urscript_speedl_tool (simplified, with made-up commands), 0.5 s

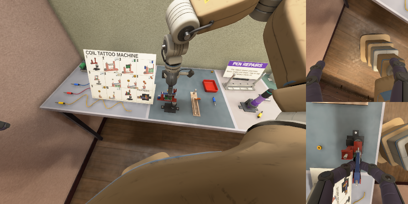R 85 392 341, 5 100 -1, -12 0 -99, 3, tips 0 -9 146, 0 11 146. L -376 191 54, 0 100 0, 92 0 38, 126, tips 0 75 146, 0 -74 147. Base. Camera 1356, 0 81 59, 100 0 0

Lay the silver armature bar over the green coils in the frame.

right: speedl(in_tool([0.000, 0.000, 0.000, 0.00, 0.00, 0.00]), a=5)
right: rq_move(233)
right: set_thumb([0.000, -0.049, 0.020])
right: set_index([0.000, 0.067, 0.033])
left: speedl(in_tool([0.000, 0.000, 0.000, 0.00, 0.00, 0.00]), a=5)
left: rq_move(0)
left: set_thumb([0.000, 0.000, 0.000])
left: set_index([0.000, 0.000, 0.000])
set_base([0.000, 0.000, 0.000])
